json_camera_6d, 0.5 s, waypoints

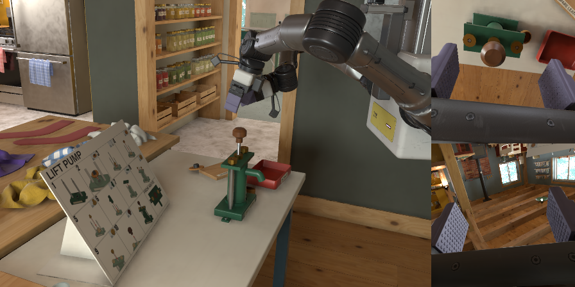R 78 -158 1395, -93 37 -8, 21 33 -92, 93. L 65 -118 1208, -30 85 42, 39 -30 87, 94. Base. Camera 617, 3 -94 -33
{"right": {"position": [0.078, -0.158, 1.395], "rotation": [0.310, 0.871, 0.382, 0.210, 0.329, -0.921], "gripper": 0.093}, "left": {"position": [0.065, -0.118, 1.208], "rotation": [-0.872, -0.425, 0.241, 0.387, -0.298, 0.873], "gripper": 0.094}, "base": [0.000, 0.000, 0.000]}

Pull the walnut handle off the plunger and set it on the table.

{"right": {"position": [0.129, -0.028, 1.338], "rotation": [0.309, 0.867, 0.391, 0.225, 0.333, -0.916], "gripper": 0.036}, "left": {"position": [0.072, -0.062, 1.212], "rotation": [-0.924, -0.161, 0.347, 0.380, -0.293, 0.877], "gripper": 0.058}, "base": [0.000, 0.000, 0.000]}
